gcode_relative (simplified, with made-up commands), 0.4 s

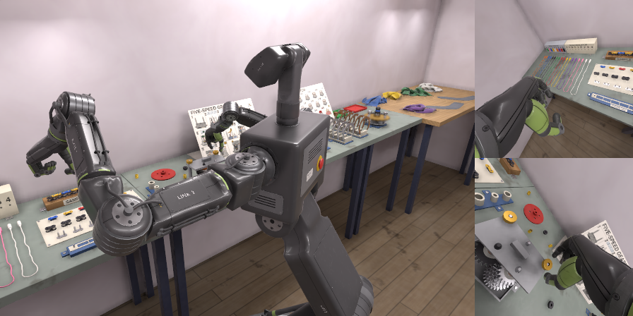R 478 -304 174, -3 -18 -98, 100 -9 -1, 24, tips 15 20 124, 15 74 125, 7 44 74, -10 40 66, -22 39 59. L 459 433 376, 9 -15 -98, -86 -50 0, 23, tips 17 -20 107, 16 -73 108, 6 -44 74, -10 -40 66, -22 -39 60. Base. Camera -314 852 769, 46 -78 -42, -86 -50 -1

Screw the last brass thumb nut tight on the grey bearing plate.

T1 G91 G1 X-1.3 Y-1.5 Z9.7 A7.8 B-1.2 C8.7 S23.8
T1 M100 (little) 0.4 -0.1 1.5
T2 G91 G1 X0.1 Y-0.4 Z0.1 A0.0 B0.0 C0.0 S23.3
